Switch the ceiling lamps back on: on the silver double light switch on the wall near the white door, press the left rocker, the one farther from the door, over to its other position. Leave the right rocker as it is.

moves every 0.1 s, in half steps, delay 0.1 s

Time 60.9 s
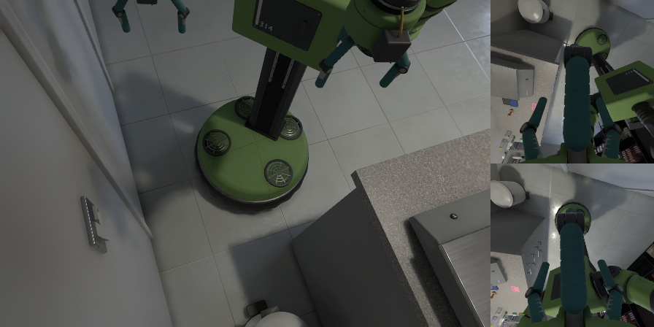C567 R473642377500600500410500544102e450608439 L552614334500600500410500544102e600592372

hold
L489512491499502504500
L475530479494504513500e525512474
L452556462489506522500e540524452
L434576448486508528500e549538431
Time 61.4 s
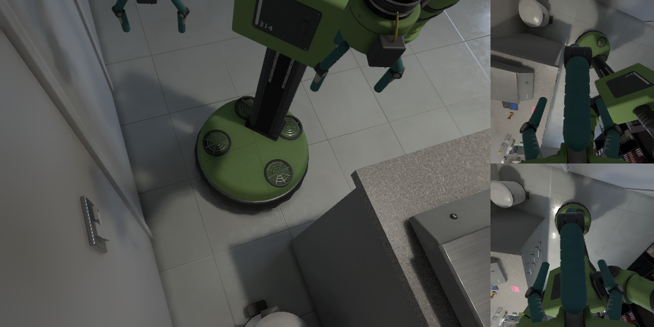C567 R473642377500600500410500544102e450608439 L550616333496600498411497545102e600593371

L423588438484508532500e543548417
L416594435484510532500e534558411
L412592433484510534500e526564412
L411592435484510534500e516560425
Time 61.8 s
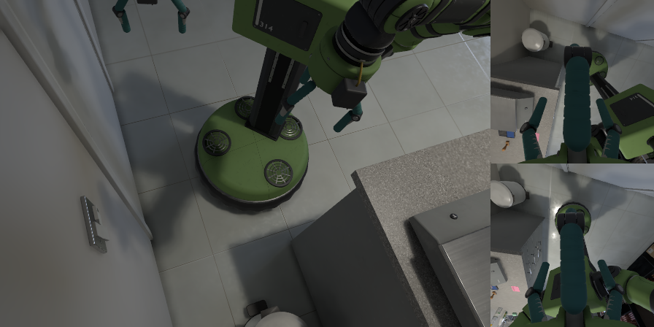C567 R473642377500600500410500544102e450608439 L536633321477597489415485551102e608603355

L409588436482508535500
L409588436482508535500
L407586436482508535500
L404584434482510535500
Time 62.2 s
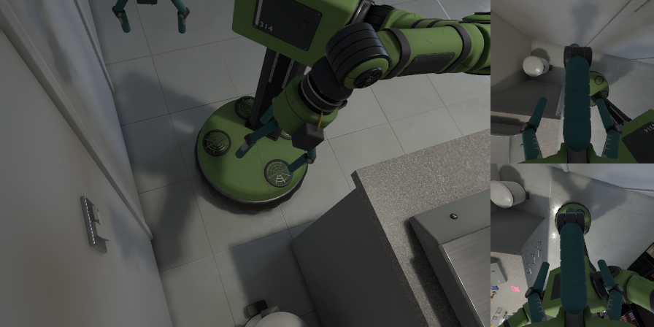C567 R473642377500600500410500544102e450608439 L520648311458589482422474557102e608611345

L402582435482510535500
L400578435482510535500e466548456
L396574435482510533500e456550458
L392568436482510533500e444550461
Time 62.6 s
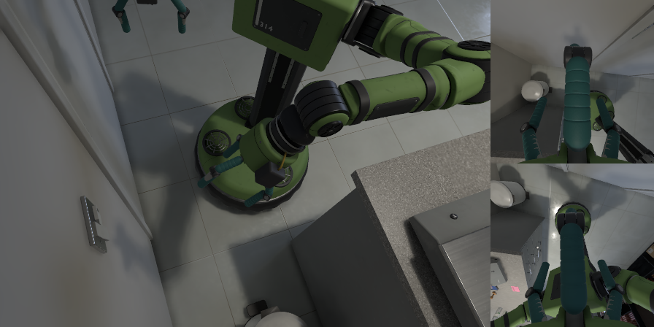C567 R473642377500600500410500544102e450608439 L504661300441577477431466564102e603619337

L389558440482508533500
L390548444482508535500
L405532454486508530500
L425518466489506524500
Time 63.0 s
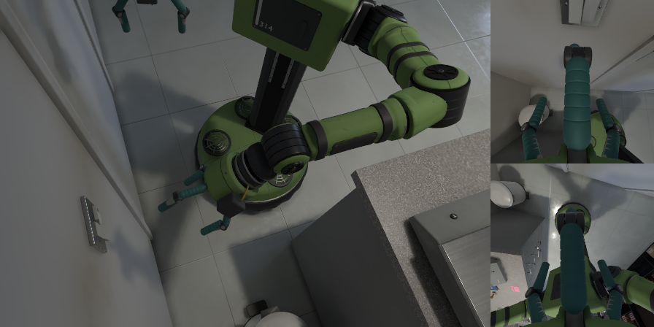C567 R473642377500600500410500544102e450607439 L488669292428565475440461570102e595626333

L453506478
L474502489495500507500
hold
hold
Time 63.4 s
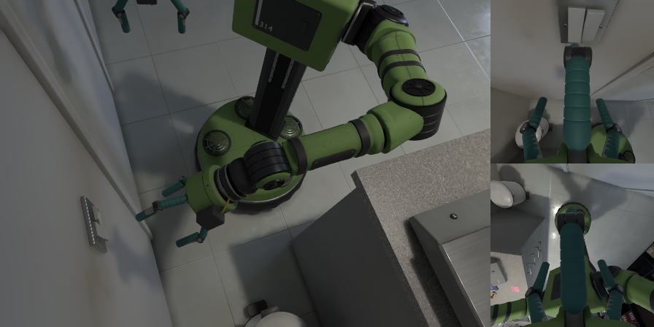C567 R473642377500600500410500544102e450608439 L480670288423558474445459572102e588633330

hold
L498500498500500500460
L485500494500500500460
L468498490500500500460
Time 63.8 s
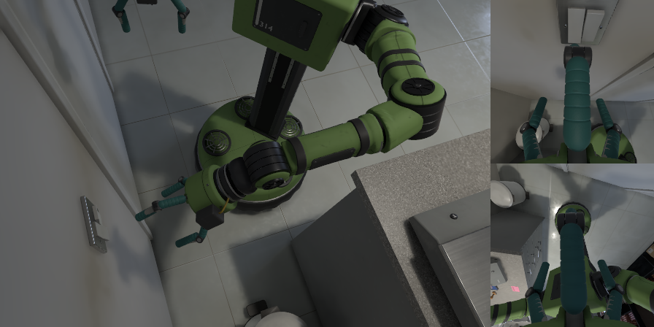C567 R473642377500600500410500544102e450608439 L479670288423557473445459573091e588633330

L449500485500500500460
L437498480500500500460
L434500477500500500460
L437498478500500500460
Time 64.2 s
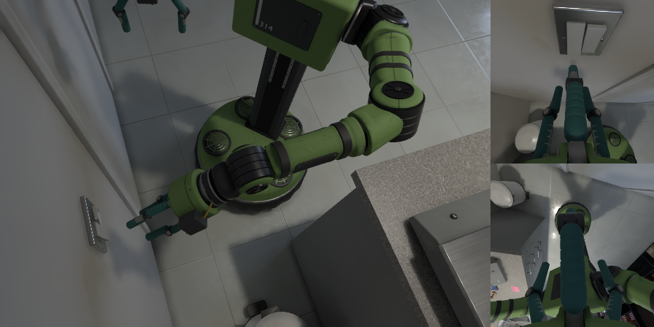C567 R473642377500600500410500544102e450608439 L470670285423558474445459573017e577637330

L447500481
L456498486
L466500488
L475498491
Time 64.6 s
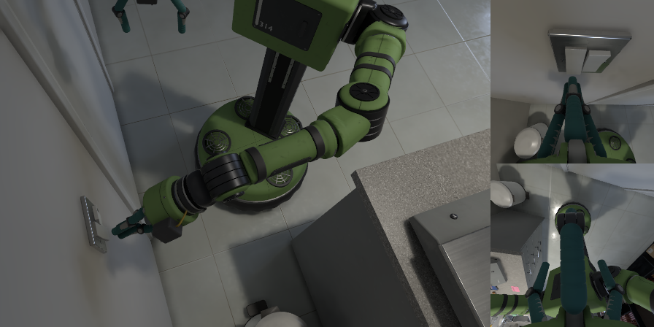C567 R473642377500600500410500544102e450607439 L462670282423558474445459573002e566642333

L485500494
hold
hold
hold
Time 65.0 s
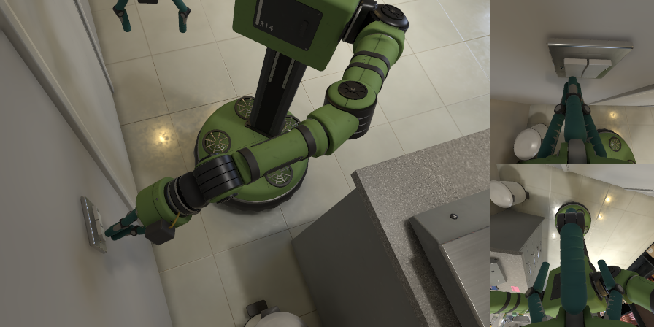C567 R474641377500600500410500544102e450608439 L461670282423558474445459573002e563643334

hold
L515500504
L538500511498500502540
L574500524500500500540
L606500534500500500540e633440480
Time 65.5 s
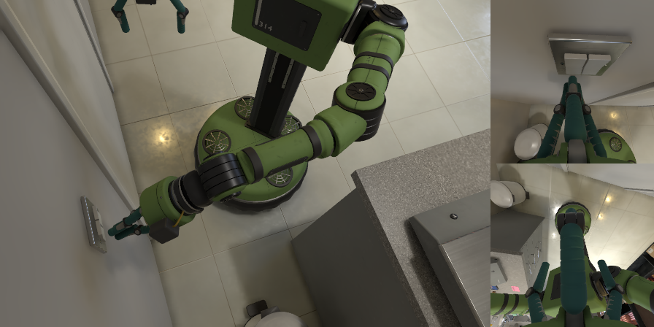C567 R473642377500600500410500544102e450608439 L465670283423557473445459573021e571640331

L623498542500500500540e640436491
L621502544500500500540e633444500
L598502537502500500540e606462506
L568504527502502500526e575478506
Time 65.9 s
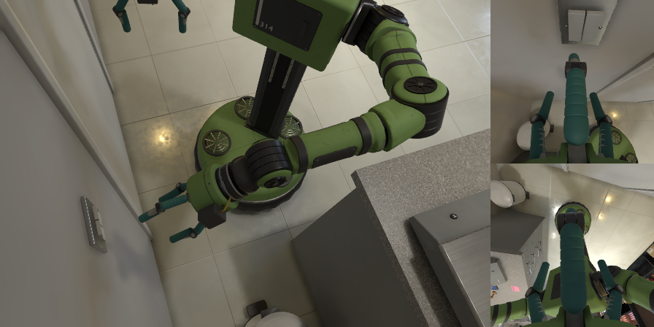C567 R474641377500600500410500544102e450607439 L485670290422557473445459573094e594630331

L538502513
L517502506
hold
hold
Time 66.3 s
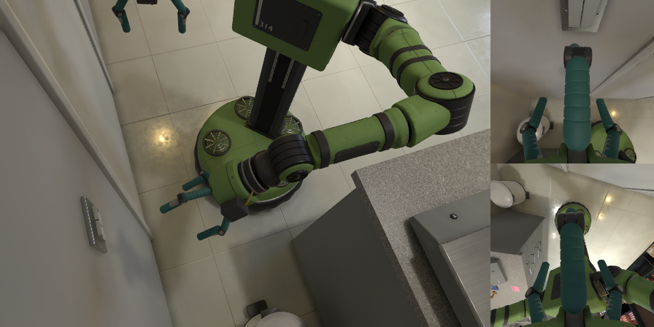C567 R473642377500600500410500544102e450607439 L490670292422557474445459573102e599629331

hold
hold
hold
hold
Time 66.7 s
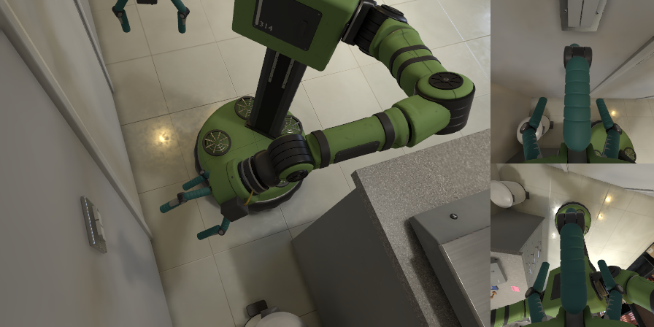C567 R473642377500600500410500544102e450607439 L489670292422557474445459573102e599629331

hold
hold
hold
hold
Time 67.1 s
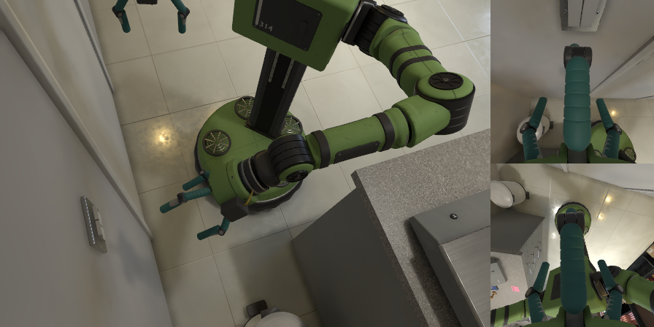C567 R473642377500600500410500544102e450607439 L489670292422557474445459573102e599629331

done
